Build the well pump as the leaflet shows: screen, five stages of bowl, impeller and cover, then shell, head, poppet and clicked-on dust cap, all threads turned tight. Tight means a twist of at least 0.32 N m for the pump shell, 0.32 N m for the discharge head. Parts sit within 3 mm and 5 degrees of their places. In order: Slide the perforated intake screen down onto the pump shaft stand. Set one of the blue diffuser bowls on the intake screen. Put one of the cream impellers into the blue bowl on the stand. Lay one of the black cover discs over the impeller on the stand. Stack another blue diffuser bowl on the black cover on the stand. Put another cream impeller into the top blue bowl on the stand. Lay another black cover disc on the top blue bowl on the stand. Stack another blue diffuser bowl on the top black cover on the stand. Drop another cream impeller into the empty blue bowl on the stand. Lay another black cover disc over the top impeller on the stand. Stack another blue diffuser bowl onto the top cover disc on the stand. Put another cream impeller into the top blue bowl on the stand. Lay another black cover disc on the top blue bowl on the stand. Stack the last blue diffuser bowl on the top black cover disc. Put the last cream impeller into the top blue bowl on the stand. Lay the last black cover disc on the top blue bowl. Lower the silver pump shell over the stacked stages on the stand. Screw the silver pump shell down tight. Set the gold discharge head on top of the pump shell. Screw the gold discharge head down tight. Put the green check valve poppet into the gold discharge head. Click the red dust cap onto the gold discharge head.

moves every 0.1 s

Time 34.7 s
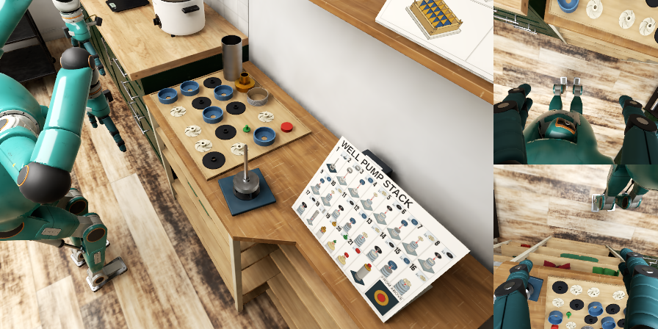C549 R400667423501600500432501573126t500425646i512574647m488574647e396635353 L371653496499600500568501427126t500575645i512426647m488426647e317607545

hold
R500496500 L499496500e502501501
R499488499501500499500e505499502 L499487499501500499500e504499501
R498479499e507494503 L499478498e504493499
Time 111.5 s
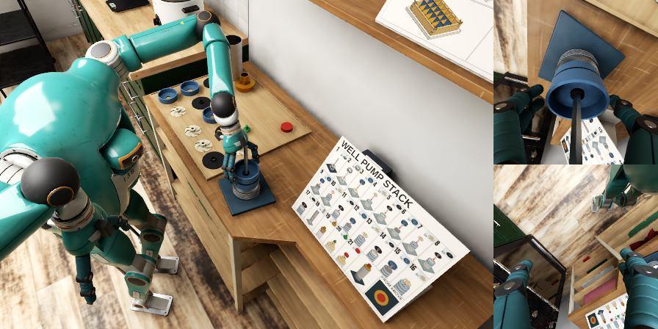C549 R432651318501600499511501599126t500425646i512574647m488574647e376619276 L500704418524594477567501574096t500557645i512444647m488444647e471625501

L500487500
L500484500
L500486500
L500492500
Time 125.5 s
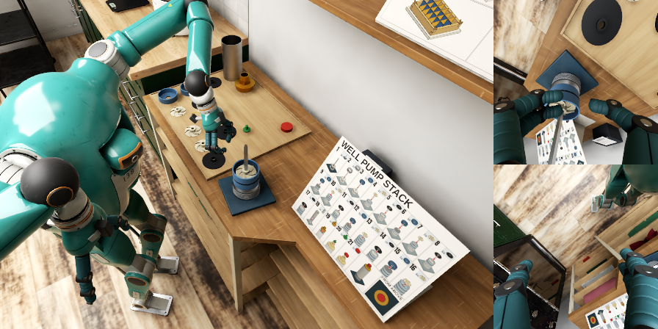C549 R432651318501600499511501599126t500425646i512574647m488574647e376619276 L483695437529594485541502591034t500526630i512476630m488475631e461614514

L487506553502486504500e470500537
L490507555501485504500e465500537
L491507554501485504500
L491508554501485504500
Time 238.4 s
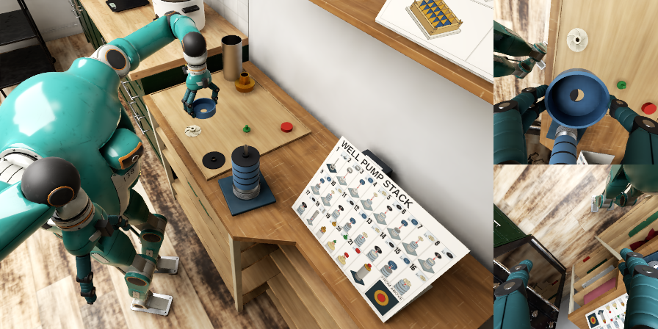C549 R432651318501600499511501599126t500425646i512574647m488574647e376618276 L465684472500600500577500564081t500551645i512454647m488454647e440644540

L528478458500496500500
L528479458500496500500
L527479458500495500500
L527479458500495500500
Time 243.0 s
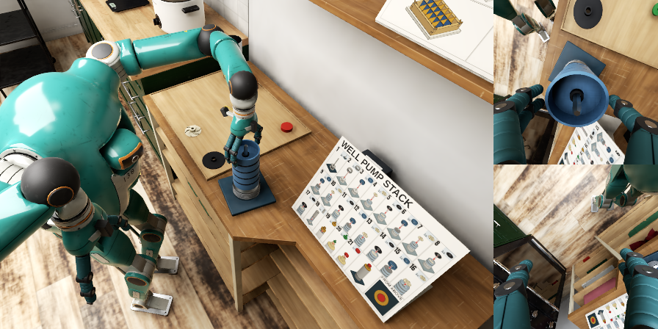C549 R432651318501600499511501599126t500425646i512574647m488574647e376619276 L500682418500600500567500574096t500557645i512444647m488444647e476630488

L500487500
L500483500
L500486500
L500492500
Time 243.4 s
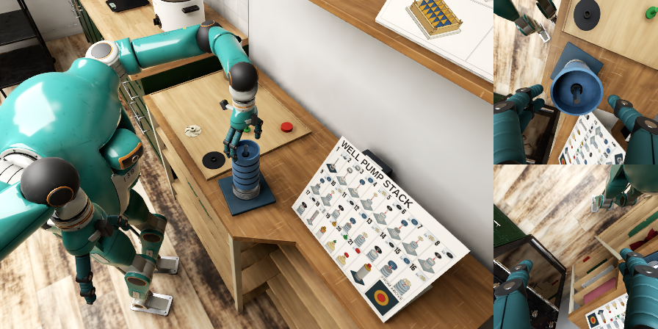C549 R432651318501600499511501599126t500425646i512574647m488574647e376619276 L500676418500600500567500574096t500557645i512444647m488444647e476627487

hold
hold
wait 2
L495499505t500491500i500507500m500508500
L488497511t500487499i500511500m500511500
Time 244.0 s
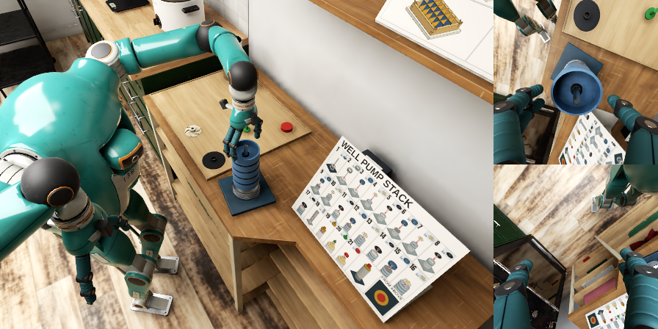C549 R432651318501600499511501599126t500425646i512574647m488574647e376619276 L500675418500600500567500574096t500557645i512444647m488444647e475627488

L478496520i500511500m500511499
L469497528500502500500t500493498i500511494m500511493
L466501536499507500500t500496498i500511489m500512488
L466508540498512499500t500496496i500513484m500512485
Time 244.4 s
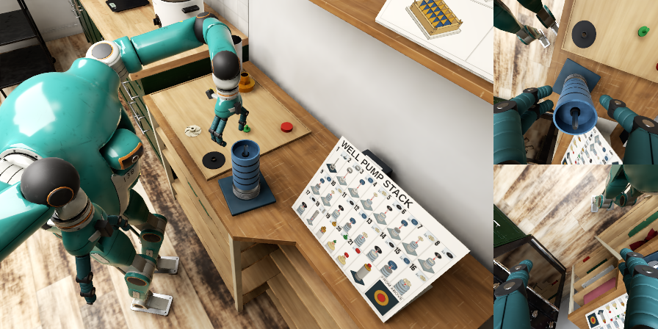C549 R432651318501600499511500599126t500425646i512574647m488574647e376619276 L488674430501600499571500571066t500544644i512460642m488462641e471626502

L470516541497518499500t500494493i500511489m500511490
L473521542496522500500t500489489i500510494m500509495
L474523542496523500500t500489489i500503498m500503498
L474524542496524500500t500492492i500504499m500503499
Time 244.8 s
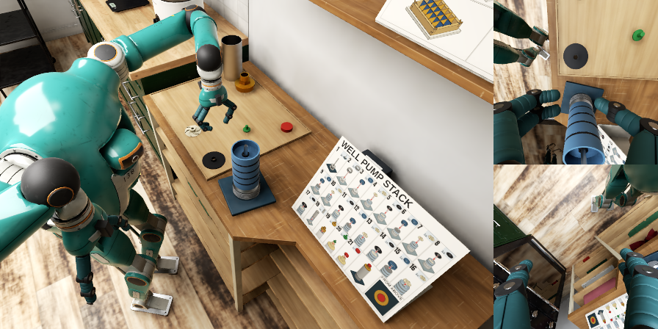C549 R432651318501600499511500599126t500425646i512574647m488574647e376619276 L476682448501600493588502547043t500533633i512472631m488473631e458630524

L475524541496524500500t500495496
L476524541495524500500t500498501i500501500m500501500
L476524542495524501500t500505505i500503499m500503499
L476524542496524501500t500506503i500501500m500501500
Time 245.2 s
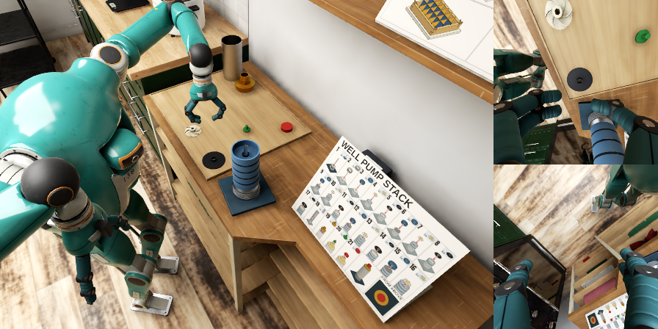C549 R432651318501600499511500599126t500425646i512574647m488574647e376619276 L467691464498599487598504517038t500529630i512474631m488474630e436629542

L475524541496524501500t500497498
L475524541496524502500t500490495i500502500m500502500
L476524541497524502500t500499497i500499500m500499500
L477525541497524502500t500499499i500499500m500500501
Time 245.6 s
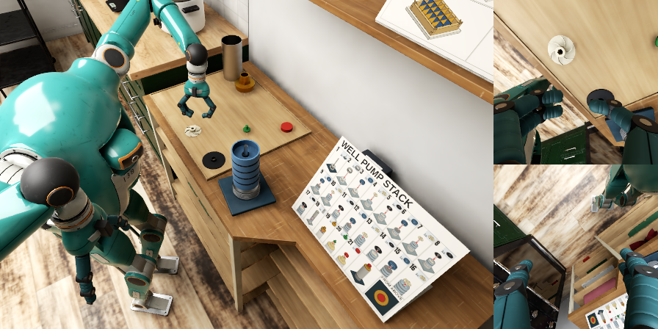C549 R432651318501600499511500599126t500425646i512574647m488574647e376619276 L456702481490598483598507482034t500526629i512476630m488476630e417620548

L479529537497522502500m500499500
L482532531498519502500
L488530520499512502500t500499500
L496524508499505501500
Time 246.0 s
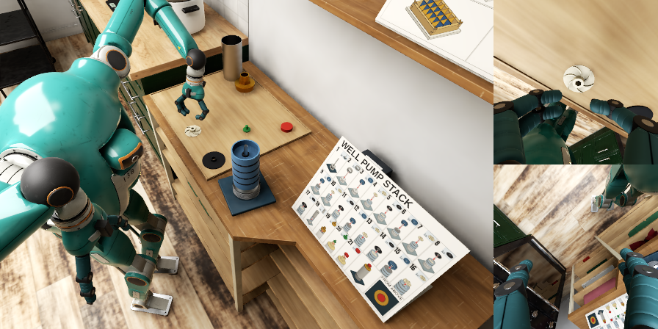C549 R432651318501600499511501599126t500425646i512574647m488574647e376619276 L447716497481597483588509453036t500527629i512474630m488475630e412618548

L500514501
L500505500
L500501500
hold
hold
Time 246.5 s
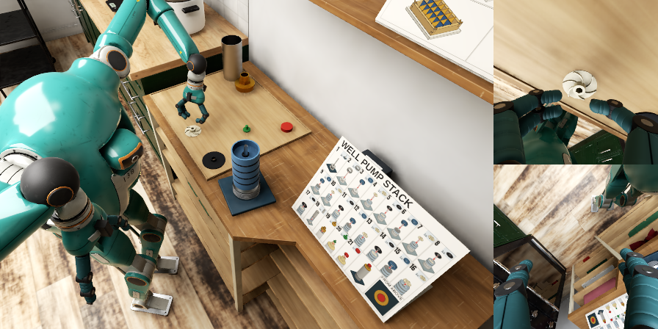C549 R432651318501600499511501599126t500425646i512574647m488574647e376619276 L447719497480596482587509452036t500527629i512474630m488475630e413620548

hold
L499505498
L498510496
L498517495
L498521495
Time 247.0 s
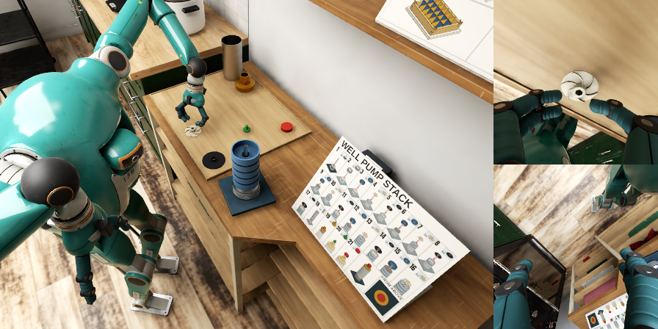C549 R432651318501600499511501599126t500425646i512574647m488574647e376619276 L446723496480596482587509452036t500527629i512474630m488475630e415623549

L499520496
L500515499
L500509500
hold
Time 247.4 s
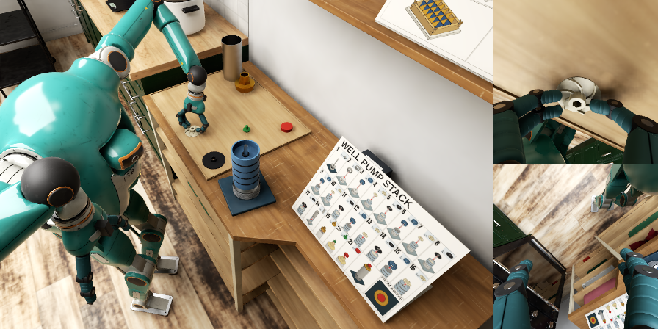C549 R432651318501600499511501599126t500425646i512574647m488574647e376619276 L446730495480596482587509452035t500527629i512474630m488475630e418628549

L500501500
Lt500500501
hold
hold
Lt500496500i500505500m500505500
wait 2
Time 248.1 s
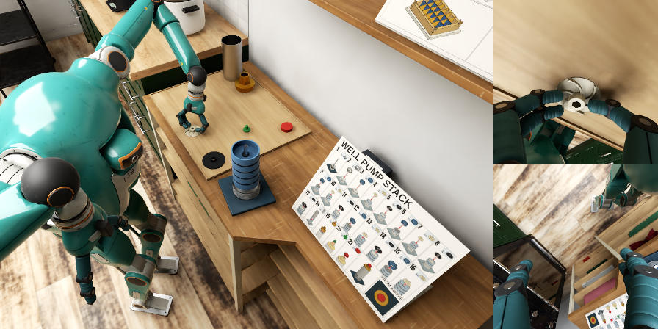C549 R432651318501600499511501599126t500425646i512574647m488574647e376619276 L446730495481597482587509452030t500524629i512477630m488478630e418628549

Lt500497500i500504500m500505500
Lt500498501i500504501
Lt500498501i500504501m500505501
Lt500497501i500504501m500505501
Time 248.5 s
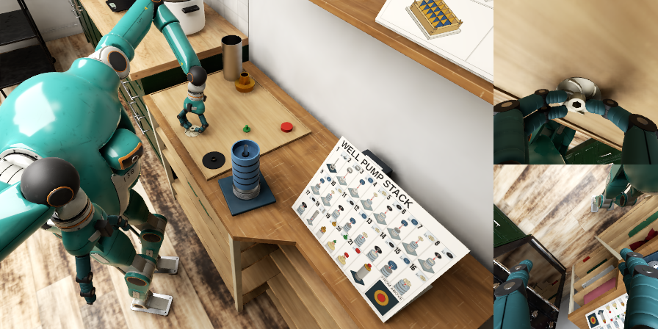C549 R432651318501600499511501599126t500425646i512574647m488574647e376619276 L446730495481597483587509452023t500521629i512481630m488482630e418628549

Lt500496500i500505500m500505500
Lt500499500i500505500m500506499
Li500501500m500501499
Lt500498499m500501499
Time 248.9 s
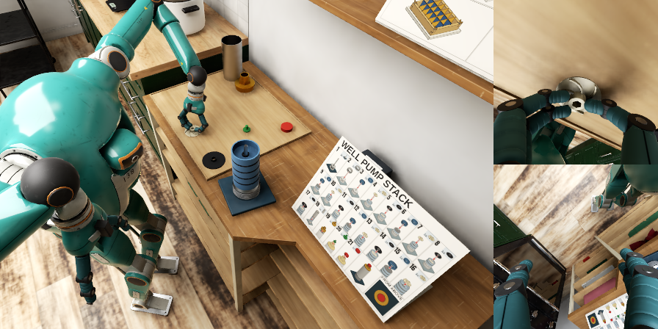C549 R432651318501600499511501599126t500425646i512574647m488574647e376619276 L446730495481597483587509452018t500520630i512484630m488487631e418628549

Lt500497498i500501499
L500499500t500496498i500503499m500502499
L500494500
L500485500m500503499
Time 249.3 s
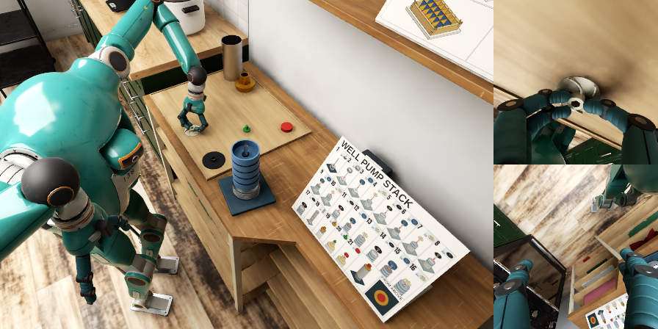C549 R432651318501600499511501599126t500425646i512574647m488574647e376619276 L446730495480597483587509452016t500518628i512485630m488487630e418628549

L500475500t500499500i500502500
L504467495500497500500
L512462484500490500500
L519462474500483500500
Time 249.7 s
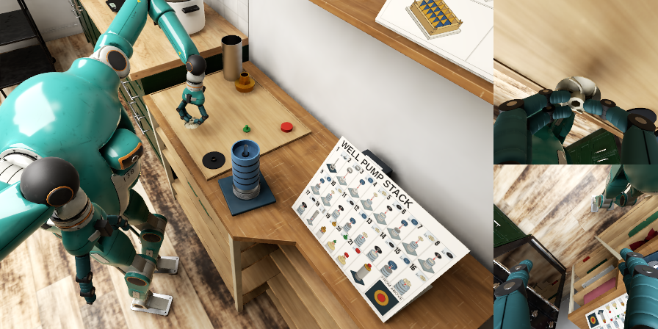C549 R432651318501600499511501599126t500425646i512574647m488574647e376619276 L448716492482597482590509458015t500518629i512485630m488488630e415621548

L524465467500478500500
L526469463500475501500e521508497
L527470461499475501500
L528469461499475500500
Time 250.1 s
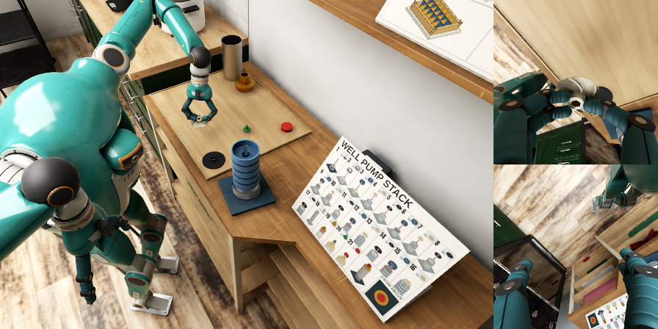C549 R432651318501600499511501599126t500425646i512574647m488574647e376619276 L459702476489597477599509491015t500518629i512485630m488488630e423623547

L528469462499474500500
L528469462499474500500
L527470461500474500500
L527470461500474500500
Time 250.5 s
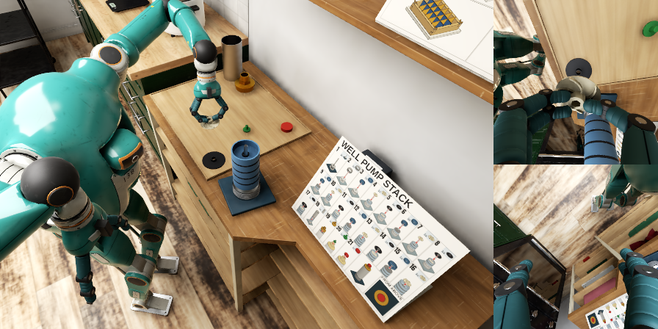C549 R432651318501600499511501599126t500425646i512574647m488574647e376619276 L471689460499597475595508529015t500518629i512485630m488488630e438628541

L527470462499475501500
L528469461499475501500
L528470461500475500500
L529474460500477500500
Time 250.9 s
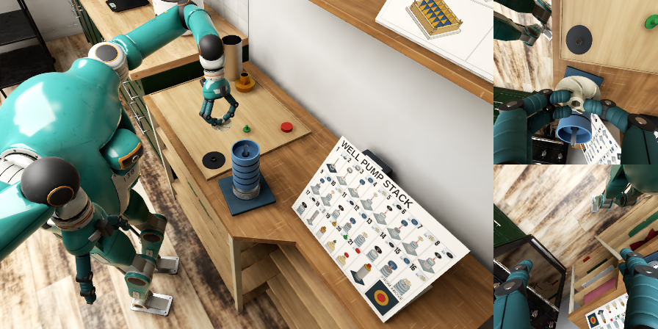C549 R432651318501600499511501599126t500425646i512574647m488574647e376619276 L483676443508597476579509561015t500518629i512485630m488488630e455628527

L530479458500480500500e534491457
L530486458500486500500
L529492459499491499500
L524499467t500498499i500502499m500501500
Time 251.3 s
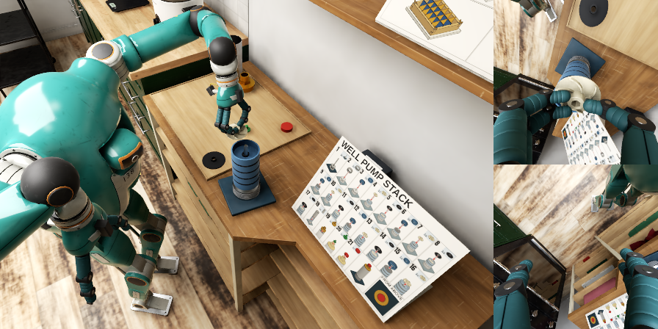C549 R432651318501600499511501599126t500425646i512574647m488574647e376618276 L494669427512597478564509576015t500518629i512485630m488488630e468626508

L518500476500498499500t500497499i500503499m500502500
L511500486
L504500494
hold
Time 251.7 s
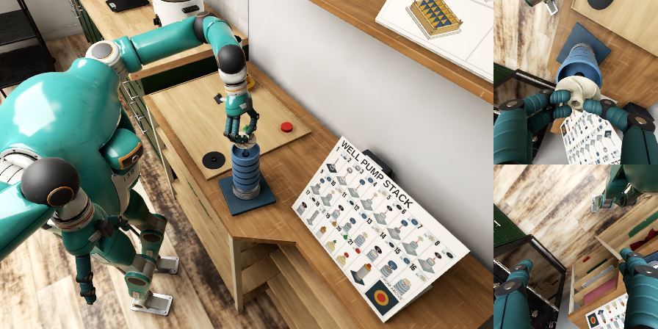C549 R432651318501600499511501599126t500425646i512574647m488574647e376619276 L501669418514597479562508578015t500518629i512485630m488488631e471626500

hold
L500500500
hold
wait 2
L501503500496499500500
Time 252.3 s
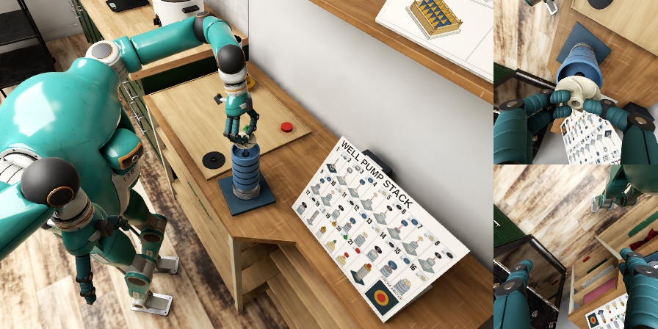C549 R432651318501600499511501599126t500425646i512574647m488574647e376619276 L501669418514597478562508578015t500518629i512485630m488488631e471626500

L501506500494497499500
L501509501493497499500
L500509500494498499500
L500509500
